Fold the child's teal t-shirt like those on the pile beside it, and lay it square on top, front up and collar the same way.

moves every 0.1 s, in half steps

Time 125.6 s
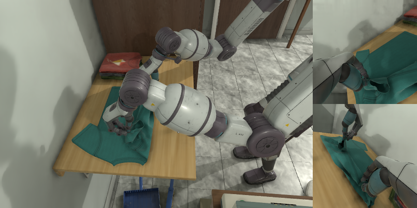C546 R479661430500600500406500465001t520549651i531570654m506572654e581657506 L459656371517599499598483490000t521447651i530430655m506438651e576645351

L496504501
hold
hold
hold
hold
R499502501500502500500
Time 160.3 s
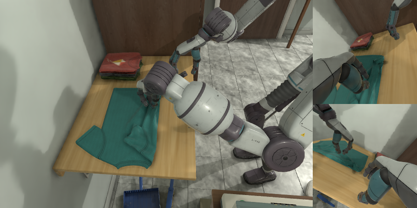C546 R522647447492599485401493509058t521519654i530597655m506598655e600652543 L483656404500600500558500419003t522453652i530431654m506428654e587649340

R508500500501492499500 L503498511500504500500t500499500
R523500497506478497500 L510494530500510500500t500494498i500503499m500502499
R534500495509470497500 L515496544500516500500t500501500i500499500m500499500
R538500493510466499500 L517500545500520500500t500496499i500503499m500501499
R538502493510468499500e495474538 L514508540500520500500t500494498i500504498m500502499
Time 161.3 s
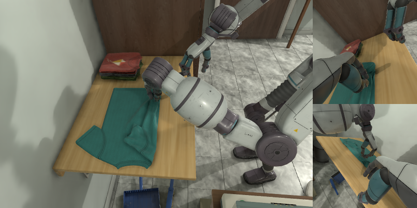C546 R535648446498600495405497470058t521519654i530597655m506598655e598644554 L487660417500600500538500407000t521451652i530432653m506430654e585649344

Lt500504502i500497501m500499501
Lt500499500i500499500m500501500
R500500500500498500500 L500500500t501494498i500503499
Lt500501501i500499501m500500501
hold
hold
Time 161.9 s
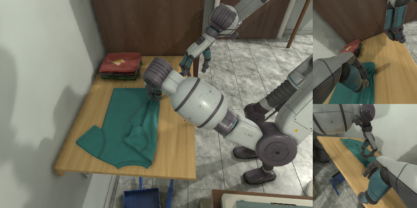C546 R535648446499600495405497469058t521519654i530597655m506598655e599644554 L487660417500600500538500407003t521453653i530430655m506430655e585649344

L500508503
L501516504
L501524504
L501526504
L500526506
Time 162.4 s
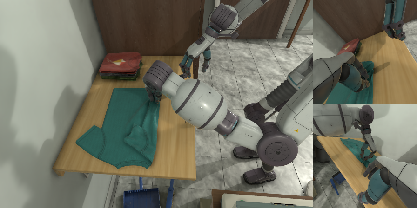C546 R535648446499600495405497469058t521519654i530597655m506598655e599644554 L488664418501600500538500407005t521455654i530429655m506429655e586650345

L500520506499500501500
L500512503
hold
hold
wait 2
L500504500
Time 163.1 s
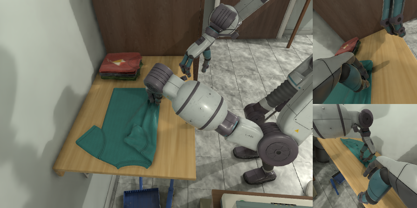C546 R535648446499600495405497469058t521519654i530597655m506598655e599644554 L488667419500600500538500407005t521455654i530429655m506429655e587650345

L500510500
L500512500
hold
hold
L500502500m500500499
L500504500
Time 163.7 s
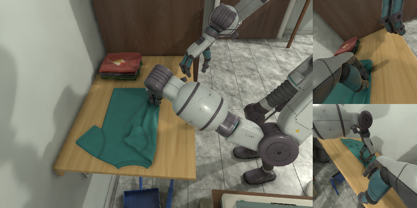C546 R535648446499600495405497469058t521519654i530597655m506598655e599644554 L488669419500600500538500407005t521455654i530429655m506430655e587651345

Li500500499
Lm500499500
L500502500
hold
Lt500500499
L500502500i500499501
hold
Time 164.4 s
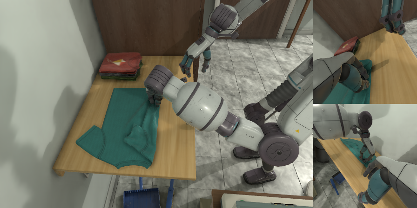C546 R535648446499600495405497469058t521519654i530597655m506598655e599644554 L488669419500600500538500407005t521454653i530430654m506429654e588651345

hold
hold
L500502500504500501500t501500500
L501502499510500504500
L501504496515500507500m500500501
L501504496518500507500t500500501
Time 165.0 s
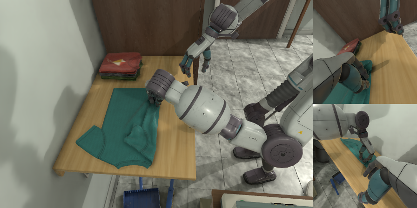C546 R535648446499600495405497469058t521519654i530597655m506598655e599644554 L488669419497600505538506408005t522455653i530430655m506429654e591652345

L501504496518500507500
L501504496517500506500t500501501i501498501m500499501
L500504500t500505500i501495500m499495500
L499506507500500500500t500503500i500498500m500498500
L496506513493500499500t500505500i500498500m500498500
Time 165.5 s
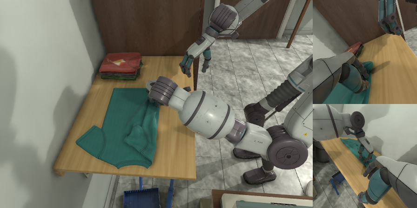C546 R535648445499600495405497469058t521519654i530597655m506598655e599644554 L488669419494599514538516409009t521456653i530426655m506427655e595655345

L494504514492500497500t500505500i499498500
L494502511493500496500t501507500i500497500m500496500
L494502511494500497500t501507501i500496500m500495500
L496504513496500499500t501506500m500494499
L497504511
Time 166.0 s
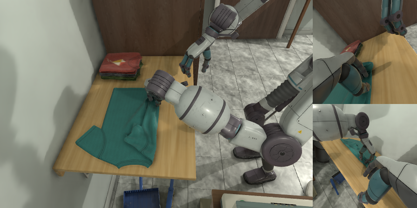C546 R535648446499600495405497469058t521519654i530597655m506598655e599644554 L487669422496600509538510408021t521464653i530423655m506422654e591653346

L496504510496500499500t501506500i500496500m500493500
L496502510i500495500
L496502513t501507501i500492500m500491501
L497504511499500499500t500505500i500493500
L497504511t500507500i499491500m500492500
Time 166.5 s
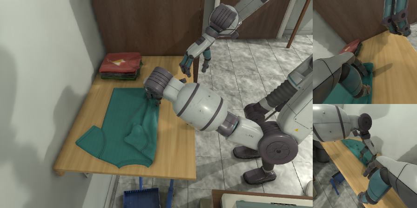C546 R535648446499600495405497469058t521519654i530597655m506598655e599644554 L486669424497600506538507408037t521471653i530416654m506413654e589652348

L496504510m500499500
L496504510500502500500t501506500i500491500m500499500
L496504510499500499500t501505500i500492500
L496504510t501507499i500491499m500496500
L496502510500500500500t501505500i500496500
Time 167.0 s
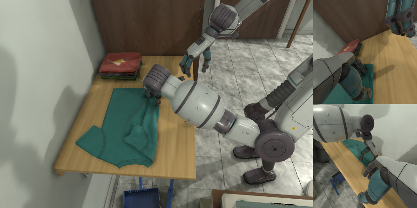C546 R535648446499600495405497469058t521519654i530597655m506598655e599644554 L485669426498600505538505408054t521481652i529404654m506409654e587652349

L496502510t501506500i500497500m500494500
L496504510500500500500t501505500i501499501
L496504510t501507500i500498500m500493500
L497504511t501504500i500500501m500496500
L497504511500500500500t501505500i500497500m500495500
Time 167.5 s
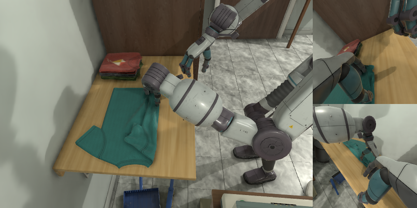C546 R535648446499600495405497469058t521519654i530597655m506598655e599644554 L484669428498600505538505408067t521489652i530401655m506401654e585651351

L497504508t501502500i500498500m500498500
L497504508500500500500t501503501i500495500m500495500
L496502510t502500501i500497500m500498500
L496504510500500500500t502501501i500493500m500496500
L496504510t502499500i500494500
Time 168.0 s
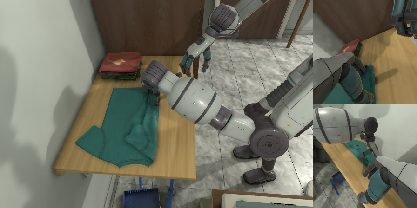C546 R535648446499600495405497469058t521519654i530597655m506598655e599644554 L483669430499600503538503408078t522494653i530396655m506397654e584651353

L496504510t501502500i500491500m500494500
L496504510t501500500m500497500
L496504510t500502500i500491499m500495500
L497504511t500505500i501489499m500493500
L497504508500500500500t500509500i501485499m500490500
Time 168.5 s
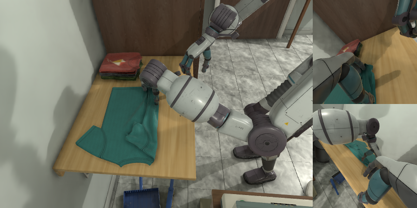C546 R535648446499600495405497469058t521519654i530597655m506598655e599644554 L482670432499600503538503408090t522497653i530386654m505388654e582650354

Lt500512499i501482498m500489500
Lt501513499i500480497m500489500
L501504501t500513498i500481495m500489500
Lt501509499i500491497m500490500
Li500498499
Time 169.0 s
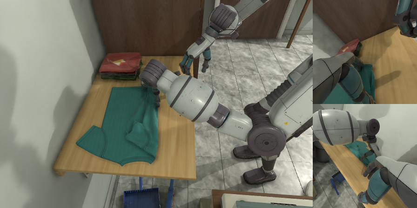C546 R535648446499600495405497469058t521519654i530597655m506598655e599644554 L482670433499600503538503408119t523513652i530366652m505371655e582651355

Lt500502500i500503501
Lt499500500i500504502
hold
hold
Lt499500500
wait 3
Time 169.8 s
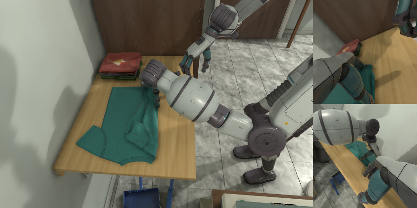C546 R535648446499600495405497469058t521519654i530597655m506598655e599644554 L482670433499600503538503408119t522514652i530370653m505370655e582651355

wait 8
R499502501 L500490500
L501478501t499499500
L500468500
L500466500t500494501i500505501m500502500
L494462497500496500500t500491501i500509501m500505500
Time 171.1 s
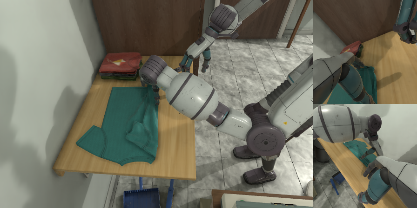C546 R535648446499600495405497469058t521519654i530597655m506598655e599644555 L482665433499600503538503408119t521512652i530371654m505370655e581649354

L489458494499490499500t500489501i500511501m500508500
L485458490499486499500t500489500i500511500m500510500
L478458486497484500500t500489500i500510500m500511500
L470462484497484500500t500489500i500510500m500511500
L465464484496484499500t500489500i500510500m500511500
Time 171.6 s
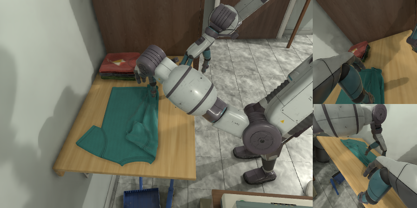C546 R535648446499600495405497469058t521519654i530597655m506598655e599644555 L478655430499600502547502412090t522496653i530387655m505383654e576646354

L463474483499482499500t500488500i500511500m500511500
L459478484500480500500t500489500i500511500m500511500e477478491
L459484484500478500500t500496500i500505500m500511500e476474479
L458486485500478500500t500498500i500505500m500505500e476474481
L462492487500480500500t500498500m500505500e483486497
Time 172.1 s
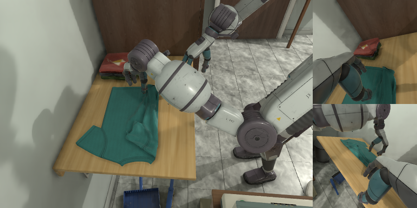C546 R535648446499600495405497469058t521519654i530597655m506598655e599644555 L469649426500600500561500421061t522482653i530401655m506400655e570640352

L463494488499484501500t500493499i500506499m500502499
L468494493500486503500t500501500i500501500m500501500
L473496493501488501500t500500501i500501500m500501500
L484498496501492501500t500502501i500498501
Li500499500
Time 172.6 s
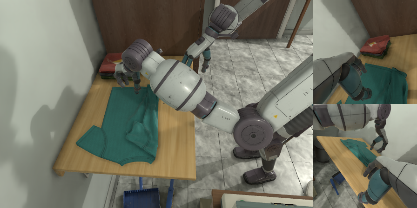C546 R535648446499600495405497469058t521519654i530597655m506598655e599644555 L460648424500600501572501430056t521481654i530405655m506403654e567638354

L500500500
hold
hold
R499500499e507512487
Re526532466
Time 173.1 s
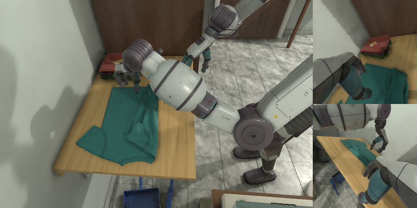C546 R535648446499600495405497469058t521519654i530597655m506598655e599645554 L460648424499600501572501430057t521481654i530404654m506403654e567639354

Re540548449
Re547552440
Re546552435
Re547550431
R500500500e546546427
